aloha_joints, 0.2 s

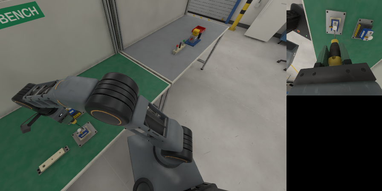R joints -62 33 80 0 68 103, 307 463 240, -1 -1 -100, 66 75 -1, 31. Torso joints 540. Base. Camera 10 149 737, 55 -15 -82, -26 -97 0
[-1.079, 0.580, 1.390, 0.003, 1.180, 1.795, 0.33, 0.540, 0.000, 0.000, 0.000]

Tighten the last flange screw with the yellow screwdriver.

[-1.078, 0.562, 1.365, 0.005, 1.218, 1.741, 0.23, 0.540, 0.000, 0.000, 0.000]
